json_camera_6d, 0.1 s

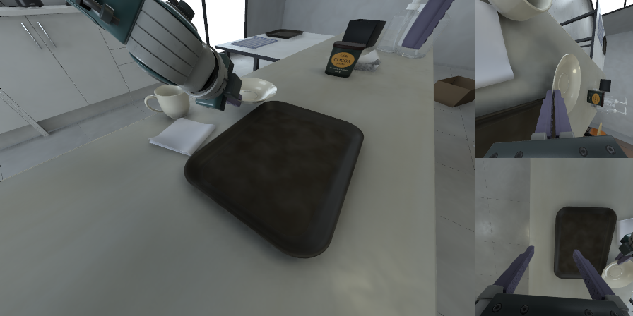R 162 -68 86, 0 69 72, -76 -47 45, 80. L -2 -139 379, 31 -11 94, 23 -95 -19, 4. Camera 240, 0 -69 -72
{"right": {"position": [0.162, -0.068, 0.086], "rotation": [-0.650, 0.547, -0.528, -0.760, -0.468, 0.451], "gripper": 0.080}, "left": {"position": [-0.002, -0.139, 0.379], "rotation": [-0.922, -0.280, 0.269, 0.235, -0.954, -0.188], "gripper": 0.004}}

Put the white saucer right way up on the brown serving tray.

{"right": {"position": [0.161, -0.068, 0.087], "rotation": [-0.650, 0.547, -0.527, -0.760, -0.468, 0.451], "gripper": 0.080}, "left": {"position": [0.021, -0.093, 0.336], "rotation": [-0.756, -0.471, 0.454, 0.395, -0.882, -0.257], "gripper": 0.000}}
